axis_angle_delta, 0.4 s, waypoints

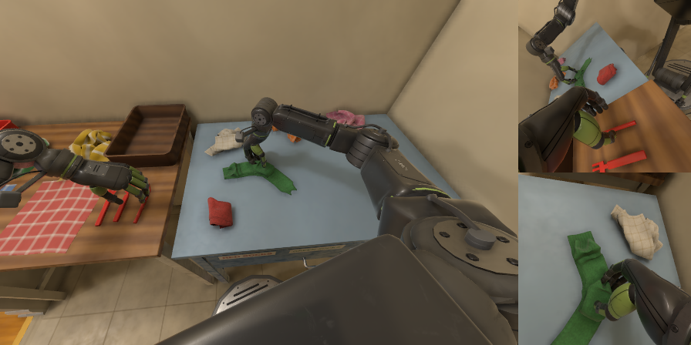R 511 -195 850, -39 -19 -90, 81 40 -43, 36, tips 15 21 124, 21 72 125, 4 73 125, -13 73 122, -28 74 109. L 456 212 933, -1 1 -100, 22 97 0, 44, tips 15 -17 124, 21 -76 126, 4 -76 125, -13 -77 122, -28 -79 109. Base. Head -22 52. Camera 93 -27 1374, 57 -23 -79, -37 -93 0

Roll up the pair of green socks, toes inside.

right position: 1.1 0.5 0.3; rotation: 0.46 -0.89 0.01 15.2; gripper: 3.6; thumb: 0.0 0.0 0.1; index: 0.0 0.0 0.0; middle: 0.0 -0.1 0.1; ring: 0.0 0.0 0.0; little: 0.0 0.1 0.0
left position: 0.0 0.0 0.0; gripper: 4.4; thumb: -0.1 0.0 0.0; index: 0.0 0.0 0.0; middle: 0.0 0.0 0.0; ring: 0.0 0.0 0.0
base: 0.0 0.0 0.0
head: 0.1 0.0
